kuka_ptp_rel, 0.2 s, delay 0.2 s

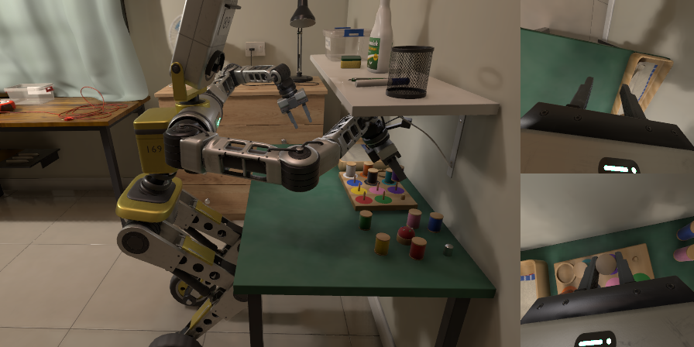R joints 86 26 -75 78 56 -80 52, 636 -129 795, 57 -1 -82, -2 -100 0, 29. L joints 134 76 -118 127 -91 79 -43, 408 294 830, 42 -3 -91, 90 -6 42, 49. Torso joints 173. Base. Camera 246 -1012 1212, -1 91 -42, 100 0 -3

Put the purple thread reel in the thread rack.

R: PTP_REL {A1 -0.24, A2 0.00, A3 -0.08, A4 -0.15, A5 -0.16, A6 0.29, A7 -0.05}
R: GRIP(0.0)
